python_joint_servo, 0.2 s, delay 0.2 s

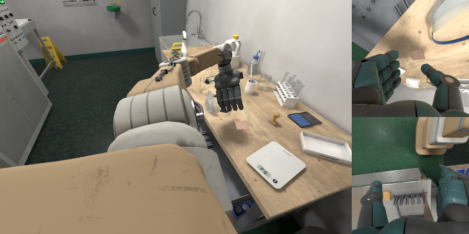R joints 6 64 142 -102 113 143, 289 -336 1108, 0 0 -100, 0 100 0, 156, tips 0 -96 181, 43 93 184, 14 93 184, -14 93 184, -43 93 184. L joints 14 73 48 -84 86 23, 434 702 1051, 29 -34 -89, 54 83 -14, 59, tips 0 44 181, 43 -41 183, 14 -41 183, -14 -41 183, -43 -41 183. Torso joints 656. Camera 29 85 1561, 11 73 -67, 99 -16 0
right.servo_j([0.103, 1.125, 2.479, -1.777, 1.979, 2.489])
right.gripper.move(0.156)
right.move_thumb(0.000, -0.096, 0.181)
right.move_index(0.043, 0.093, 0.184)
right.move_middle(0.014, 0.093, 0.184)
right.move_ring(-0.014, 0.093, 0.184)
right.move_little(-0.043, 0.093, 0.184)
left.servo_j([0.239, 1.273, 0.846, -1.474, 1.509, 0.394])
left.gripper.move(0.059)
left.move_thumb(0.000, 0.044, 0.181)
left.move_index(0.043, -0.041, 0.183)
left.move_middle(0.014, -0.041, 0.183)
left.move_ring(-0.014, -0.041, 0.183)
left.move_little(-0.043, -0.041, 0.183)
torso.move(0.656)

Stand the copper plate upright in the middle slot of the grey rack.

left.servo_j([0.261, 1.233, 0.860, -1.482, 1.443, 0.725])
left.gripper.move(0.060)
left.move_thumb(0.000, 0.043, 0.181)
